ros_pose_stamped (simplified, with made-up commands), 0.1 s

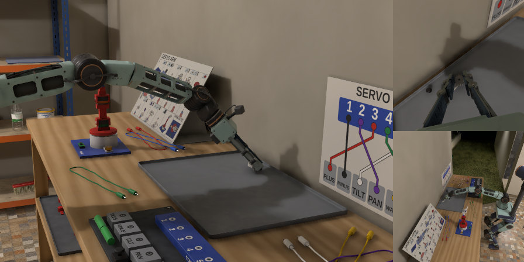R 892 -79 38, 61 -32 -72, -46 -89 1, 25. Base. Camera 91 -1402 540, 39 88 -25, 91 -40 1
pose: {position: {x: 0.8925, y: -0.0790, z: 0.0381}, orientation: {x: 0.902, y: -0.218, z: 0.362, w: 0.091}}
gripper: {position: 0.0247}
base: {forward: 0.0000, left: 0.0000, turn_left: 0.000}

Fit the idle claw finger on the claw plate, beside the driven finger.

pose: {position: {x: 0.8768, y: -0.0827, z: 0.0737}, orientation: {x: 0.905, y: -0.219, z: 0.352, w: 0.089}}
gripper: {position: 0.0000}
base: {forward: 0.0000, left: -0.0001, turn_left: 0.000}
